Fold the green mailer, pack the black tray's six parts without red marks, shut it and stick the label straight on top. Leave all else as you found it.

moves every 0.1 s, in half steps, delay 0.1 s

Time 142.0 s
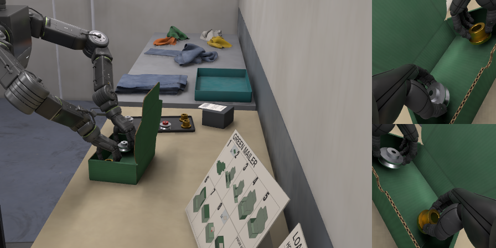C521 R435689631500600500599500517024t513520604i518557605m504557605r489551602l477553592e391604566 L443690671500600500414500551041t513487604i518433605m503432605r490439602l477438592e405607746

R497532503 L496532501
L497522503
R498510501
hold
hold
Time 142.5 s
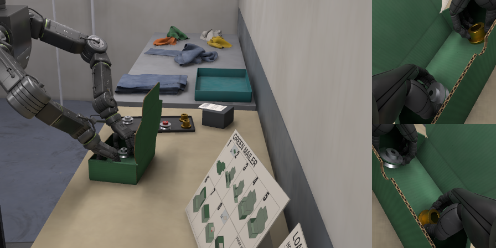C521 R435693631500600500599500517024t513520604i518557605m504557605r489551602l477553592e391606567 L442694671500600500414500551041t513487604i518433605m503432605r490439602l477438592e404611745

hold
Rt501514497i499491498m500494499 L498498501500498500500t501484497i500509499m500506499r500501500
R498500501500498500500t500499500i500499500m500499500 L498500501500496500500t501500500i500501500m500501500r500501500
R498500501500496500500i500501500m500501500r500501500l500501500 L498498501t500501500i500499500m500499500r500499500l500499500
Rt500499500i500502500m500502500r500502500l500502500 L498498501500496500500t500501500i500498500m500498500r500498500l500498500
R497500500500496500500t500499500i500502500m500502500r500503500l500503500 L498498501500496500500t499501500i500498500m500497500r500497500l500497500
R497494500500496500500t500498500i500502500m500503500r500504500l500504500 L498492501500496500500t500502500i500497500m500497500r500497500l500496500
